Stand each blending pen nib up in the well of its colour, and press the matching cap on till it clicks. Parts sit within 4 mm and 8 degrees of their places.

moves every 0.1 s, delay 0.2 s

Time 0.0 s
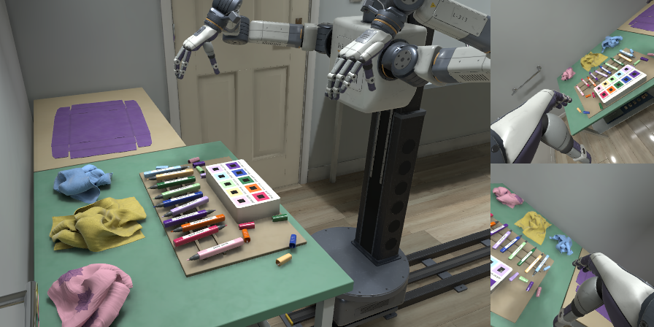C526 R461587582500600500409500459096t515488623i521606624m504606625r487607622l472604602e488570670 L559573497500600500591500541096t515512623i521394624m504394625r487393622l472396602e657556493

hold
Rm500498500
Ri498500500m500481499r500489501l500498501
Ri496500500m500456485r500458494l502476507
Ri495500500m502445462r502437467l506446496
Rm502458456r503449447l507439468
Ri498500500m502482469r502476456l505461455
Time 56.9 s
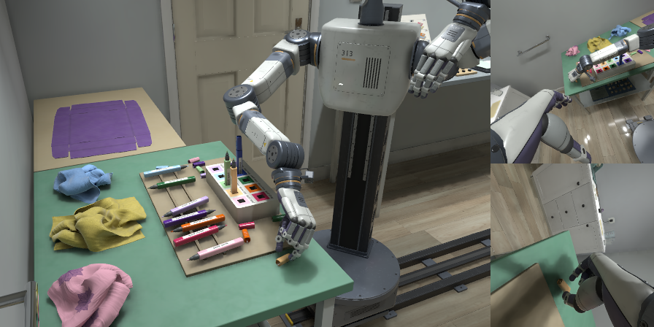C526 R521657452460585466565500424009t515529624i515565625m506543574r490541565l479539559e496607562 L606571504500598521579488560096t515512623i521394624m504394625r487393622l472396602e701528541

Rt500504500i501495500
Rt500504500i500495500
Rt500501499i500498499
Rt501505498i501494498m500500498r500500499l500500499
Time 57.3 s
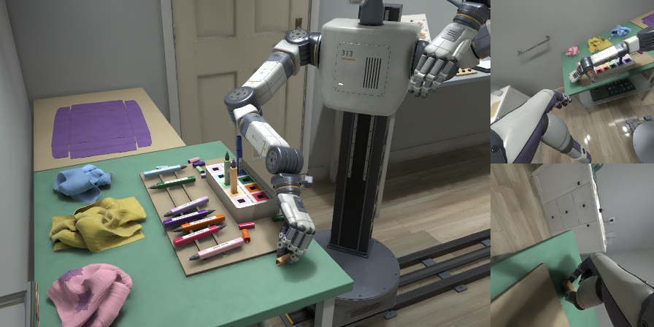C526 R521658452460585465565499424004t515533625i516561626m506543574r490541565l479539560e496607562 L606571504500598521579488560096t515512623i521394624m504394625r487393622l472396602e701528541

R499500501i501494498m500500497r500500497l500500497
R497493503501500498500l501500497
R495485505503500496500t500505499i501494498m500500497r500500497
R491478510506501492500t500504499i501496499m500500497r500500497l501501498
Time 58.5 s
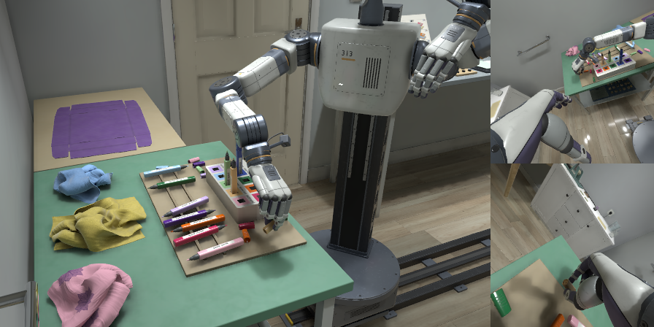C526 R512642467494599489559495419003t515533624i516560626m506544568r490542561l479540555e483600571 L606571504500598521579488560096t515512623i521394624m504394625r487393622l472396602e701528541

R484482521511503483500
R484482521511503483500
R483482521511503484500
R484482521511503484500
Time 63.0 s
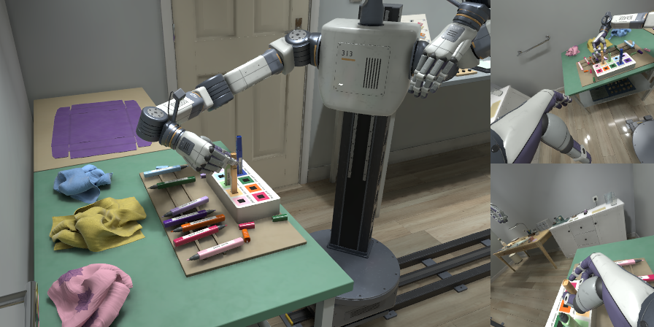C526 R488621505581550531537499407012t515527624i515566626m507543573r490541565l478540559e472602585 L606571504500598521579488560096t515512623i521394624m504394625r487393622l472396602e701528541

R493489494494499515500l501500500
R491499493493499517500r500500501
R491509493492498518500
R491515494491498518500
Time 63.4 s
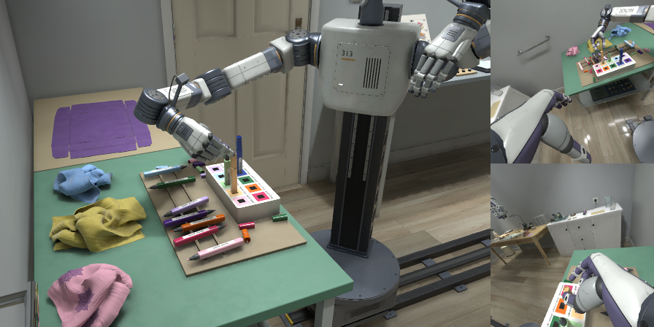C526 R486615503571565528538498408012t515527624i515566626m507543574r490541565l479539559e471597585 L606571504500598521579488560096t515512623i521394624m504394625r487393622l472396602e701528541

R491519494491498518500
R490522494492499518500e495499509
R491522493492499518500
R492522493491499519500
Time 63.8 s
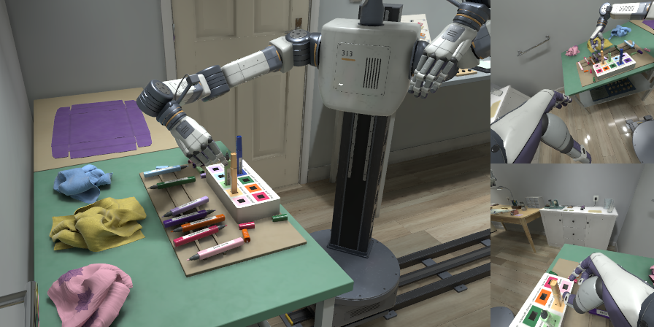C526 R481622500551583521541497409013t515527624i515566626m507543574r490541566l479539559e470596587 L606571504500598521579488560096t515512623i521394624m504394625r487393622l472396602e701528541

R492522493491499519500
R492522494492498518500
R491522494492498518500
R491523494492499518500
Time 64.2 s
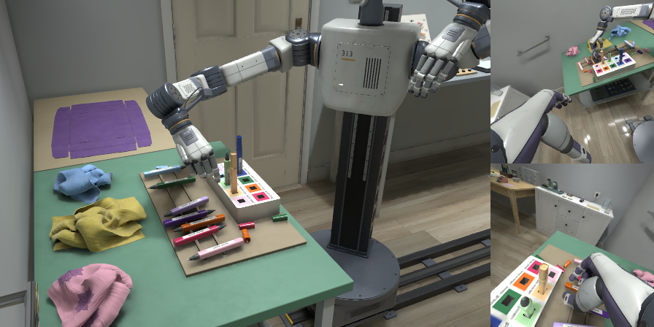C526 R476632497526596510543498410013t515527624i515566626m507543574r490541566l479539559e468598591 L606571504500598521579488560096t515512623i521394624m504394625r487393622l472396602e701528541

R492523494491499518500
R492524494491499518500
R493522495493499516500
R494519496494499513500
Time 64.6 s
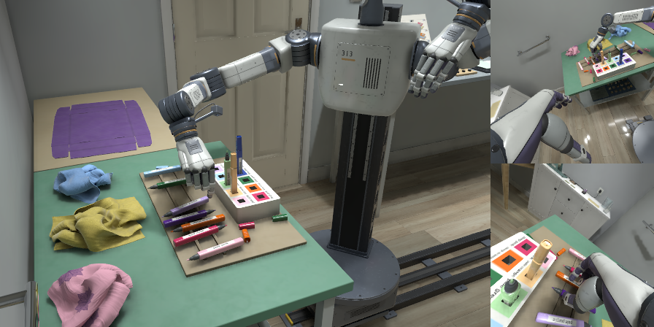C526 R472642494501600499546499411013t515527624i515566626m507543574r490541566l479539559e467601595 L606571504500598521579488560096t515512623i521394624m504394625r487393622l472396602e701528541

R496512497496499508500
R498506499
hold
hold
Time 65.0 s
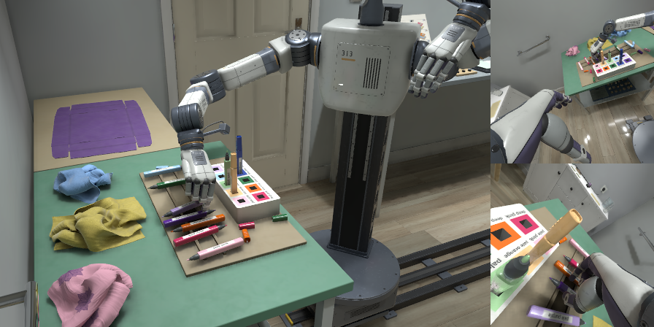C526 R469648492485599492547500412013t515527624i515566626m507543574r490541566l479539559e467603597 L606571504500598521579488560096t515512623i521394624m504394625r487393622l472396602e701528541

R500508500500500501500
R500515500
R500517500
R500511499
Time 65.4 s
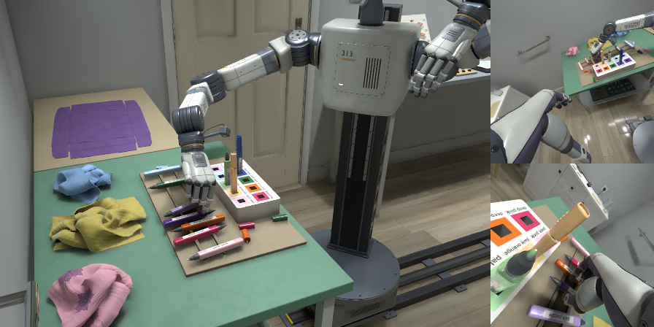C526 R469651492484598492547500412013t515527624i515566626m507543574r490541566l479539559e467604597 L606571504500598521579488560096t515512623i521394624m504394625r487393622l472396602e701528541

R500506500
hold
hold
hold
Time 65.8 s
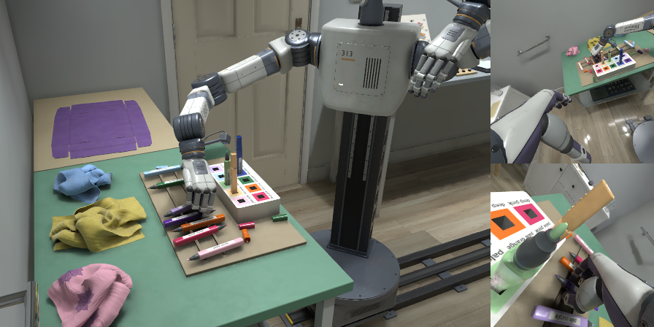C526 R469654492484598492547500412013t515527624i515566626m507543574r490541566l479539559e468605597 L606571504500598521579488560096t515512623i521394624m504394625r487393622l472396602e701528541

Rt500504500i500494500
R500501500
Ri500494500
Rt500503500i501493499
Rt500503500
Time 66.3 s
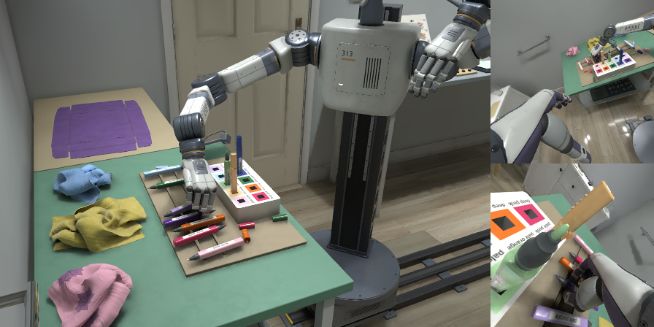C526 R469654492484598492547500412007t515531624i515562626m507543574r490541566l479539559e468605597 L606571504500598521579488560096t515512623i521394624m504394625r487393622l472396602e701528541

Rt500503500i500497499
Ri501496499r500500499
Rt501506498i501492498m500500497r500500497l500500498
R500500500
R501491502501500498500t501507498i502491498m500500497r500500497l501500497e497492501
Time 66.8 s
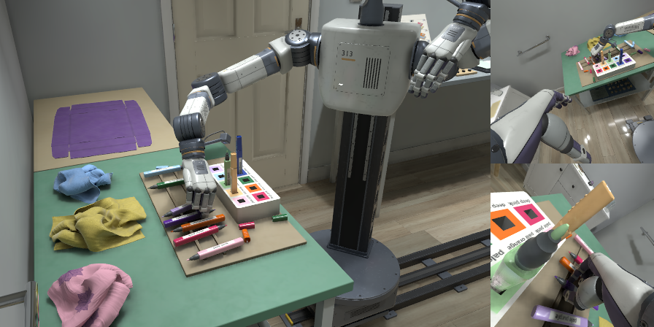C526 R469654492484598492547500412004t515532624i516560626m507544573r490541565l479539559e468605597 L606571504500598521579488560096t515512623i521394624m504394625r487393622l472396602e701528541

R501480506502500495500m500500497r500500497
R502469511504500491500i501492498m500500497r500500497l501500498
R504465516506500487500t500505499i500495498m500500497r500500497l500500498
R504462519508501485500i500496498m500500497r500501498l500501498
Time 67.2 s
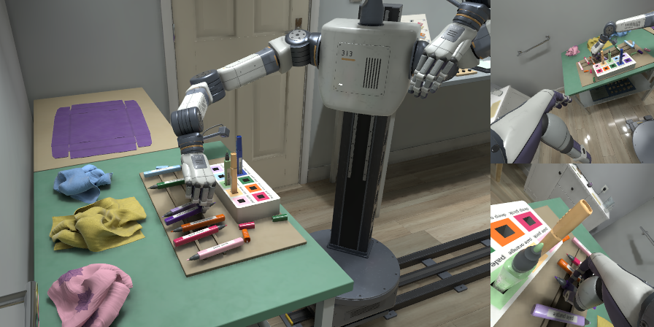C526 R470647494491599495547500412004t515532624i516558626m507544569r490540561l479539556e466602598 L606571504500598521579488560096t515512623i521394624m504394625r487393622l472396602e701528541

R504462520509501483500t501505499m500500499
R504463521509501482500l500501500
R505464521509500482500t501506499i501495499
R505469521509501483500i501494499
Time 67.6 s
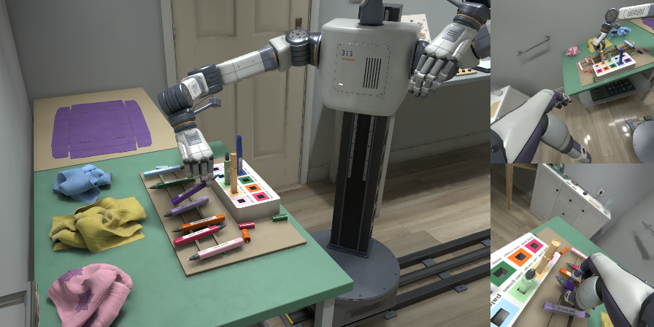C526 R473632503514599506546499411005t515532624i516559625m507544567r491541560l479540554e464597599 L606571504500598521579488560096t515512623i521394624m504394625r487393622l472396602e701528541

R505473521508501483500t501507498i501493498m500500499l500500499
R504480521509501483500t501508498i501491498r499501499
R504486521509500482500m500501498r499501498
R505492521509500482500l500501499
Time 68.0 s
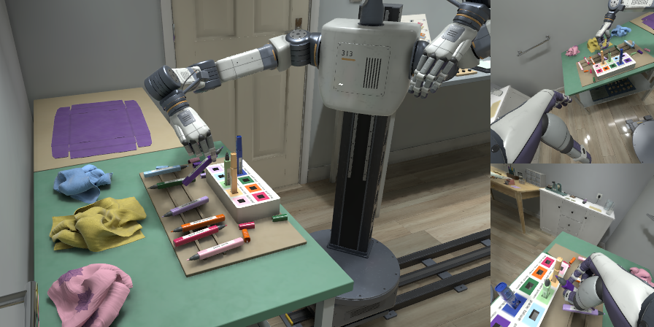C526 R475620512537591517544498410004t515532624i516559626m507544567r490541559l479541554e463595601 L606571504500598521579488560096t515512623i521394624m504394625r487393622l472396602e701528541

R505495521508501483500t500507498i501492497e497502510
R505498521508501483500t500505499i501495498
R505499522509501483500m500499501r500500501l501499501
R505500521509501482500m500499502r500499502l501499502
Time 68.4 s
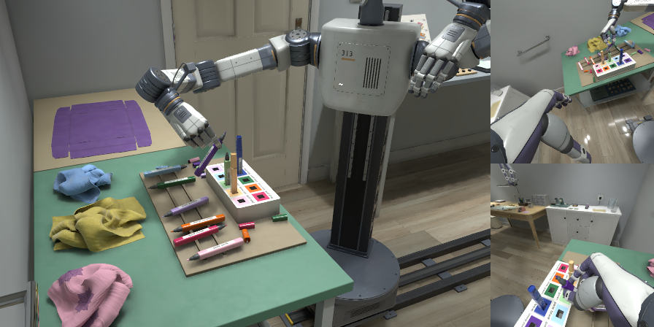C526 R478617521559577526543498410005t515532624i516559626m507545565r490542558l478541553e462596605 L606571504500598521579488560096t515512623i521394624m504394625r487393622l472396602e701528541

R505501521509500483500
R506501521508500483500
R506501522508501483500
R506502522509501482500
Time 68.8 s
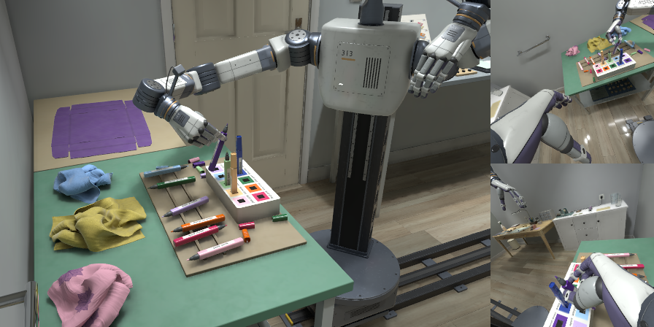C526 R481616530575556534542499409004t515532625i516559626m507544567r490541560l479540554e462600610 L606571504500598521579488560096t515512623i521394624m504394625r487393622l472396602e701528541

R506502522509500482500
R506505521508500483500
R506508519507501485500
R505512515506501488500
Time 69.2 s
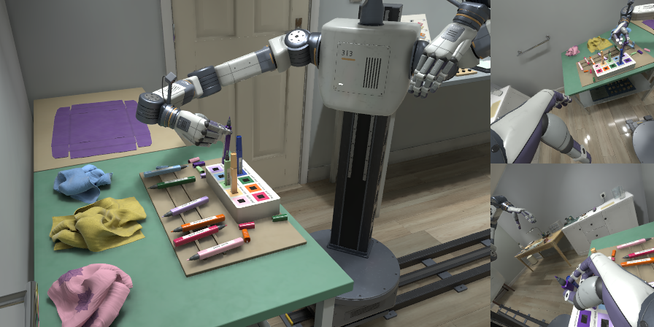C526 R484616539587532539541499409004t515532625i516559626m507544567r490541560l479540554e462605617 L606571504500598521579488560096t515512623i521394624m504394625r487393622l472396602e701528541

R503512510504500492500
R502509505
R501503501501500499500
hold
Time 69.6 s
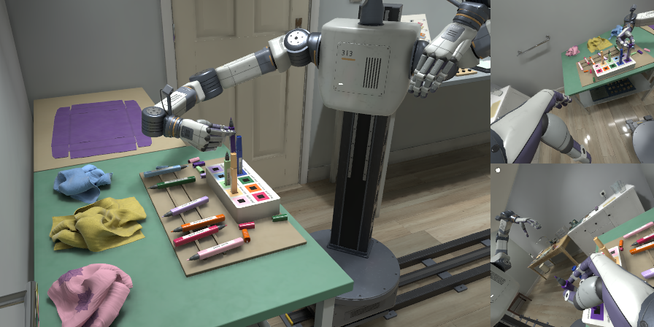C526 R486620544590518540540500409004t515532625i516559626m507544567r490541560l479540554e463608622 L606571504500598521579488560096t515512623i521394624m504394625r487393622l472396602e701528541

R500500500
hold
R500501499500500501500
R501503498502500504500
R501505498502500505500t501506499m500500501
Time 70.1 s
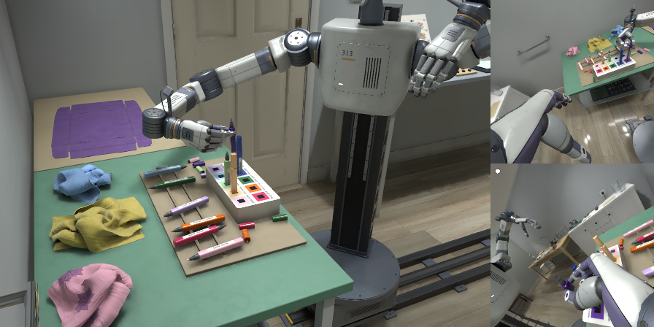C526 R486620544590518540540501408004t515532625i516559626m507544567r490541560l479540554e463608622 L606571504500598521579488560096t515512623i521394624m504394625r487393622l472396602e701528541

R501507499e499497500
R500507500e499498500
hold
hold
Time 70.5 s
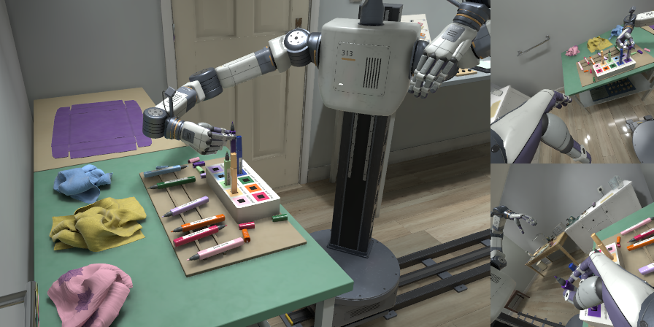C526 R486623544589522540540504408004t515532625i516559626m507544568r490541560l479540554e463607621 L606571504500598521579488560096t515512623i521394624m504394625r487393622l472396602e701528541

hold
R500511500
R500522500
R501524500
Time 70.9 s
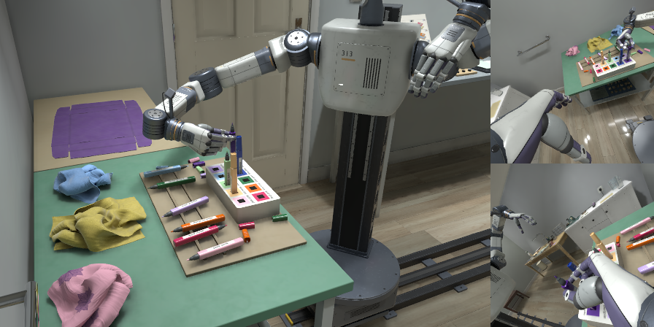C526 R486624544589522540540504408004t515532625i516559626m507544568r490541560l479540554e463608621 L606571504500598521579488560096t515512623i521394624m504394625r487393622l472396602e701528541

R500517500
R500509500
hold
hold
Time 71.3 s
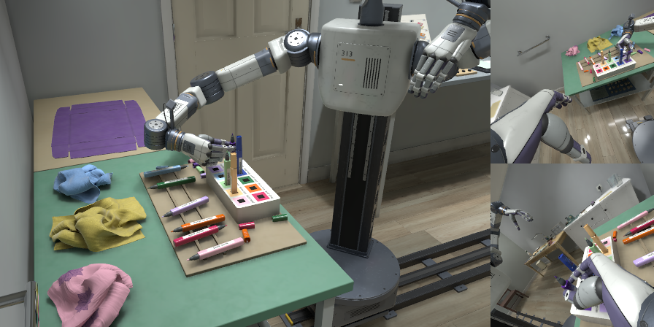C526 R486632544589521540540504408004t515532625i516559626m507544568r490541560l479540554e464611620 L606571504500598521579488560096t515512623i521394624m504394625r487393622l472396602e701528541

R500500500
hold
Rt501503499i500497499
Rt499500500i499500500
R500501500t500498500i500502500
Rt500496500i500504500
Rt500491500i500510500m500500502r500500502l500500501
Rt500494500i499508500m500499503l500499502
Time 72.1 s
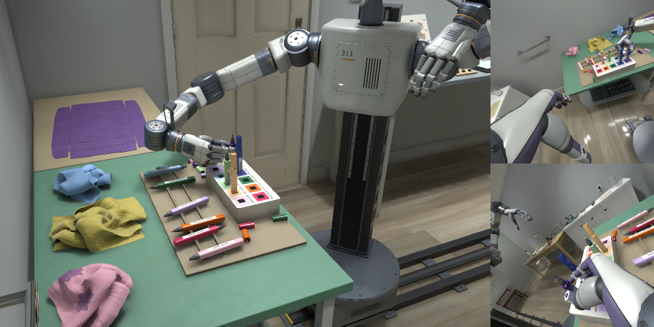C526 R486632544589522540540504408007t515530625i516561626m507544568r490541560l479540554e464611620 L606571504500598521579488560096t515512623i521394624m504394625r487393622l472396602e701528541

Rt500497500m500499503r500500503l500498503
Ri500501499m499499503l501499503
Rt500501500m499500502r500500502
Rm500500502r500500502l501500502
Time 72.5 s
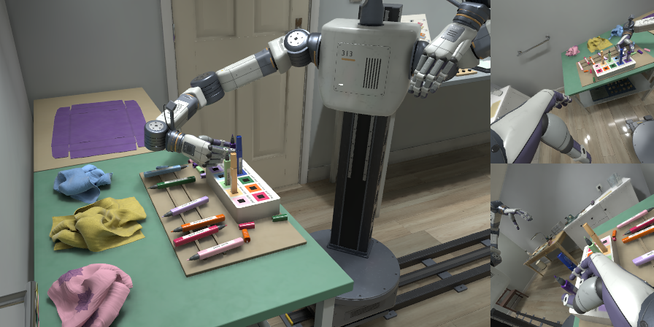C526 R486632544589521540540504408016t515524625i515569626m507543571r490541563l478539557e464611620 L606571504500598521579488560096t515512623i521394624m504394625r487393622l472396602e701528541

Rm500501502
R500499500l500500501
R500493500r500499501
R500482500
R498474500500500501500
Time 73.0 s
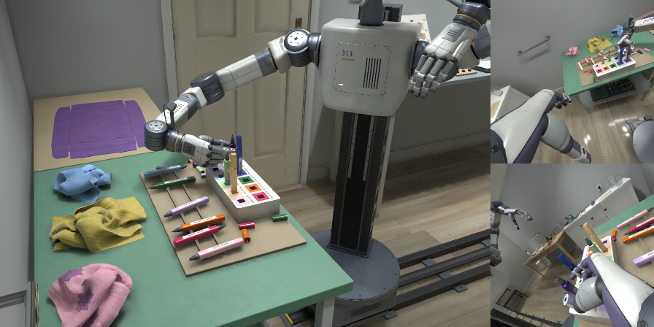C526 R486631544589521540540504408016t515525625i516569625m506543574r490541565l479539559e464610620 L606571504500598521579488560096t515512623i521394624m504394625r487393622l472396602e701528541

R494473499498500504500
R488481497496500508500
R481494494494500512500
R477505493493499515500
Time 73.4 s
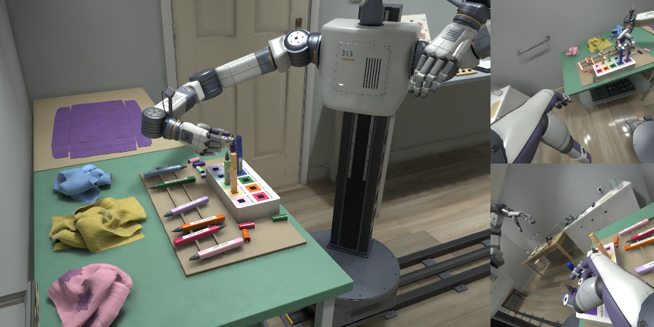C526 R484622543588528539540504408016t515525625i516569625m506543574r490540566l479539559e462606621 L606571504500598521579488560096t515512623i521394624m504394625r487393622l472396602e701528541

R475511493493499516500
R475514493492499517500
R474514493492500517500
R475513493492500517500e498490494
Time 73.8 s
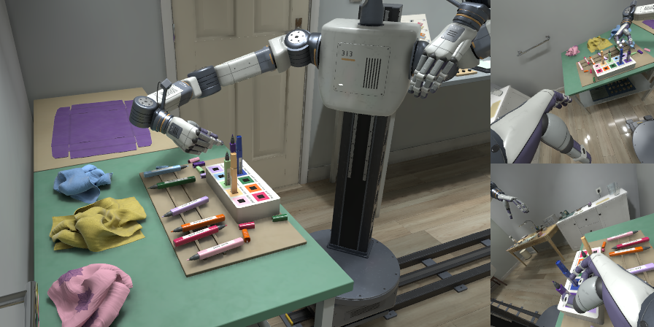C526 R473626540579550536540503408016t515525625i516569625m506543574r490540566l479539559e462603616 L606571504500598521579488560096t515512623i521394624m504394625r487393622l472396602e701528541

R475514493492499517500
R476514493491499517500
R476515493491499518500
R475514494491500518500
